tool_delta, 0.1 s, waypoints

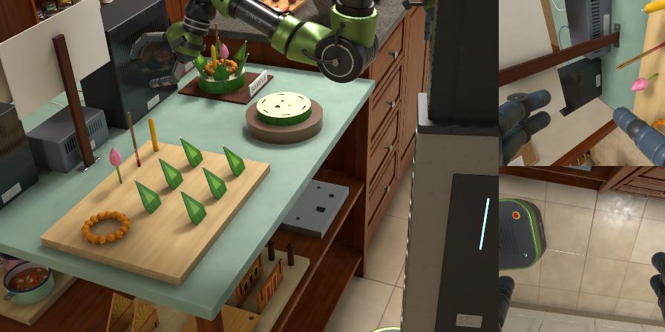R 440 708 1622, 0 100 0, 20 0 98, 126, tips 0 -75 146, 12 74 147, -12 74 147. L -280 601 1361, -84 53 8, 45 78 -44, 59, tips 0 39 145, 12 -38 147, -12 -38 147. Base. Camera 896, -4 55 84, 100 7 0

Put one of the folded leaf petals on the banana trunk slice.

R500500500500500500500 L500500500500500500501t500500500i500500500m500500500 B500500501
